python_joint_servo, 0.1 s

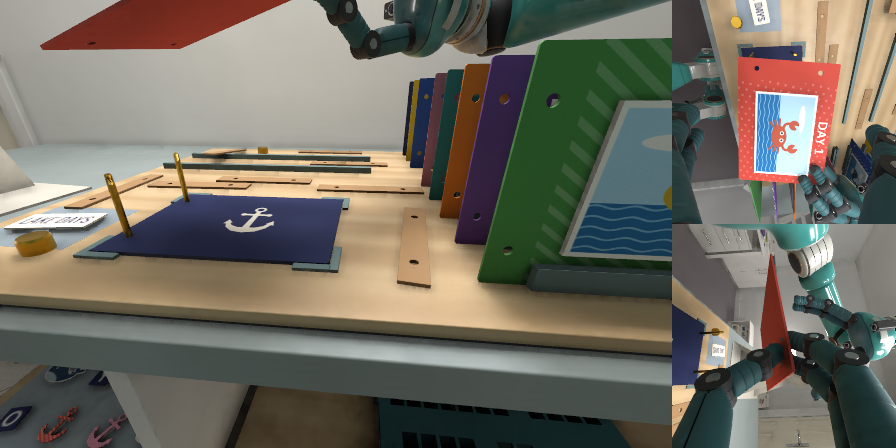R joints 114 39 -84 68 4 85 80, 437 88 977, -75 66 0, 0 1 100, 0, tips 0 -8 145, 12 7 146, -12 4 146. L joints 151 90 -86 128 -58 89 73, 381 194 1013, 10 -10 -99, 99 5 10, 126, tips 0 82 141, 12 -80 143, -12 -80 143. Torso joints 343. Base. Head 13 25. Camera 180 21 897, 88 21 -42, 23 -97 0
right.servo_j([1.986, 0.682, -1.473, 1.187, 0.065, 1.483, 1.395])
right.gripper.move(0.000)
right.move_thumb(0.000, -0.008, 0.145)
right.move_index(0.012, 0.007, 0.146)
right.move_middle(-0.012, 0.004, 0.146)
left.servo_j([2.643, 1.578, -1.497, 2.234, -1.010, 1.562, 1.274])
left.gripper.move(0.126)
left.move_thumb(0.000, 0.082, 0.141)
left.move_index(0.012, -0.080, 0.143)
left.move_middle(-0.012, -0.080, 0.143)
torso.move(0.343)
base.move(0.000, 0.000, 0.000)
head.move(0.232, 0.434)

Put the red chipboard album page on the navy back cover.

right.servo_j([1.986, 0.683, -1.472, 1.188, 0.065, 1.482, 1.394])
right.move_thumb(0.000, 0.015, 0.131)
right.move_index(0.012, -0.015, 0.134)
right.move_middle(-0.012, -0.014, 0.136)
left.move_index(0.012, -0.081, 0.142)
left.move_middle(-0.012, -0.081, 0.142)
